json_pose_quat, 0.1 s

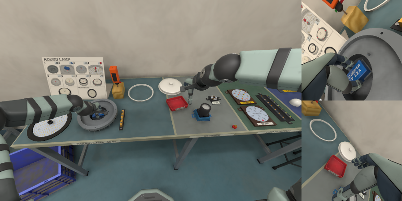R 513 -205 1073, 0 0 -100, 100 0 0, 81, tips 13 -10 103, 18 89 104, 3 90 105, -11 90 102. L 585 288 873, 2 7 -100, -99 -13 -3, 29, tips 12 -18 104, 19 -60 105, 6 -60 105, -8 -37 47. Base. Camera 128 -6 1456, 68 -4 -73, -7 -100 0
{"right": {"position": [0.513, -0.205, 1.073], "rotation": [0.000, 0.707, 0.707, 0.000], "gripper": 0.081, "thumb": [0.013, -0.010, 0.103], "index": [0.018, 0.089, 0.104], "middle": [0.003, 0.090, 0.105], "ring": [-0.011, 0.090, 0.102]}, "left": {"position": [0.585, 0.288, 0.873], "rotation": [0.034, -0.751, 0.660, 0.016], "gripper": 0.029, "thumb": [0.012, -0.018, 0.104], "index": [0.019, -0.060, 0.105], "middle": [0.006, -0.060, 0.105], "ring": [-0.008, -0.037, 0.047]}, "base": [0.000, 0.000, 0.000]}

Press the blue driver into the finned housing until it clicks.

{"right": {"position": [0.516, -0.204, 1.072], "rotation": [-0.001, 0.707, 0.707, -0.001]}, "left": {"position": [0.581, 0.288, 0.851], "rotation": [0.027, -0.749, 0.662, 0.024], "gripper": 0.015, "thumb": [0.018, -0.058, 0.086], "index": [0.017, -0.039, 0.098], "middle": [0.005, -0.040, 0.097]}}
